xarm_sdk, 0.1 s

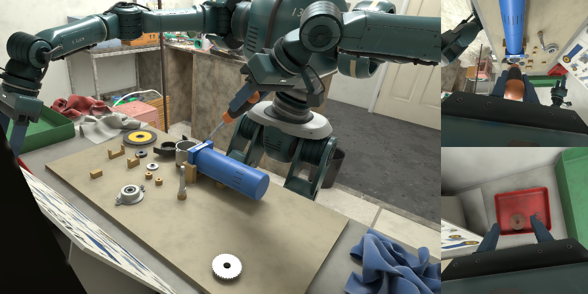R 710 -280 108, 43 0 -90, 0 -100 0, 64. L 385 89 229, 0 -62 -79, 97 -20 16, 29. Base. Camera 875 405 438, -71 -52 -47, -62 78 7
right.set_servo_cartesian([710.1, -279.8, 107.7, 179.9, -25.3, 0.3])
right.set_gripper_position(493)
left.set_servo_cartesian([384.9, 89.1, 229.0, 168.7, 36.5, 71.5])
left.set_gripper_position(223)
base.move(0.0, 0.0, 0.0)

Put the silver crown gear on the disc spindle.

right.set_servo_cartesian([704.3, -264.9, 153.0, 180.0, -22.3, 0.3])
left.set_servo_cartesian([384.9, 89.3, 229.3, 168.6, 36.6, 71.5])
left.set_gripper_position(0)
base.move(0.0, -0.2, 0.0)
